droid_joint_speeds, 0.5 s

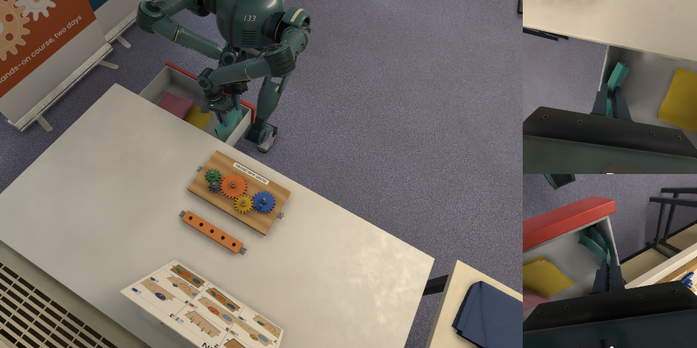R joints 107 0 -108 117 -113 57 -48, 324 126 815, 31 35 -88, 2 93 38, 4. L joints 118 14 -128 109 -81 75 82, 415 123 809, 12 36 -92, -1 -93 -37, 11. Torso joints 258. Base. Camera 1040 584 1955, -40 -17 -90, -50 86 6

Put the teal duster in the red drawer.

[-0.05, 0.06, -0.07, 0.06, -0.15, -0.03, 0.06, 0.95, -0.07, -0.09, -0.01, -0.07, -0.01, 0.00, 0.03, 0.95, 0.000, 0.000, 0.000, 0.000]
